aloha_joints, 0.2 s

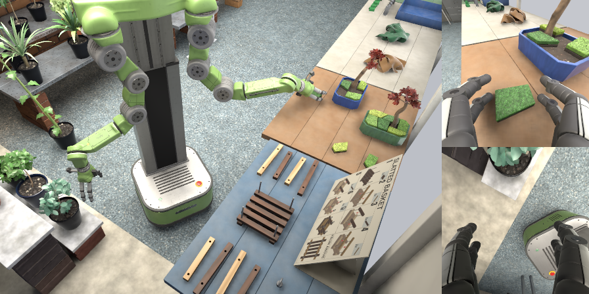R joints 81 -28 27 78 153 92 -78, 120 -439 543, 0 0 -100, -86 51 0, 126, tips 18 -74 147, 18 74 147, -18 74 147, -18 -74 147. L joints 59 -6 38 76 -17 -68 148, 273 759 853, -6 87 -50, 100 7 -1, 83, tips 18 49 147, 18 -49 147, -18 -49 147, -18 49 147. Torso joints 627. Base. Camera 1221 -319 1854, -59 33 -73, 46 89 2
[1.028, -0.110, 0.659, 1.331, -0.298, -1.194, 2.592, 0.66, 0.018, 0.049, 0.147, 0.018, -0.049, 0.147, -0.018, -0.049, 0.147, -0.018, 0.049, 0.147, 1.411, -0.493, 0.478, 1.367, 2.663, 1.612, -1.361, 1.00, 0.018, -0.074, 0.147, 0.018, 0.074, 0.147, -0.018, 0.074, 0.147, -0.018, -0.074, 0.147, 0.627, 0.000, 0.000, 0.000]

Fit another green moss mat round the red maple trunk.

[1.029, -0.111, 0.657, 1.331, -0.300, -1.189, 2.591, 0.64, 0.018, 0.047, 0.147, 0.018, -0.048, 0.147, -0.018, -0.048, 0.147, -0.018, 0.048, 0.147, 1.410, -0.493, 0.478, 1.367, 2.663, 1.612, -1.361, 1.00, 0.018, -0.074, 0.147, 0.018, 0.074, 0.147, -0.018, 0.074, 0.147, -0.018, -0.074, 0.147, 0.627, 0.000, 0.000, 0.000]
